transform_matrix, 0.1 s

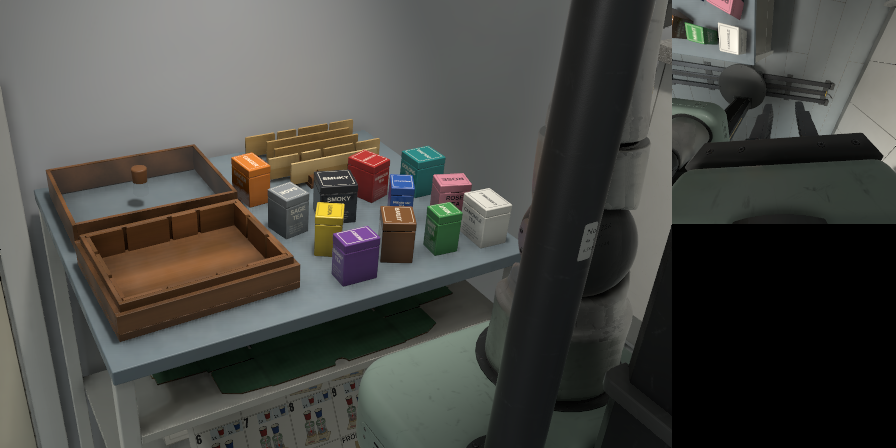R 301 -333 277, 0 0 -100, 23 -97 0, 32. Base. Camera -416 553 620, 75 -44 -50, -48 -88 4
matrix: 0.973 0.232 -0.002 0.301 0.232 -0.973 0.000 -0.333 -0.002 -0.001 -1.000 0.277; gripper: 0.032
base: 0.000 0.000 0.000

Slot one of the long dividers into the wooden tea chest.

matrix: 0.934 0.357 -0.002 0.342 0.357 -0.934 0.000 -0.303 -0.002 -0.001 -1.000 0.257; gripper: 0.019
